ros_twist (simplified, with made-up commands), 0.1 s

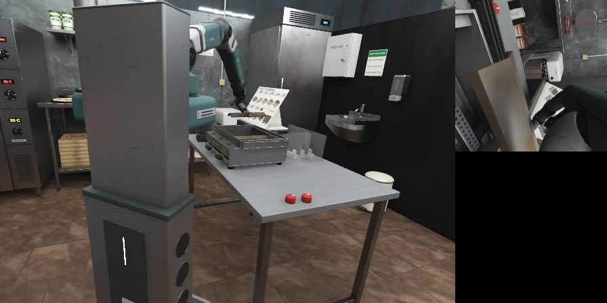R 842 35 1009, 42 -45 -79, 73 68 1, 32, tips 13 14 124, 14 79 125, 6 45 63. Base. Camera -543 -419 1205, 89 36 -29, 39 -92 6

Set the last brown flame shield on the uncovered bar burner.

twist: {linear: {x: 0.000, y: 0.000, z: 0.000}, angular: {x: 0.00, y: 0.00, z: 0.00}}
gripper: {position: 0.017}
thumb: {thumb_x: 0.000, thumb_y: 0.000, thumb_z: 0.000}
index: {index_x: 0.000, index_y: 0.000, index_z: 0.000}
middle: {middle_x: 0.000, middle_y: 0.000, middle_z: 0.000}
cmd_vel: {linear: {x: 0.000, y: 0.000}, angular: {z: 0.00}}
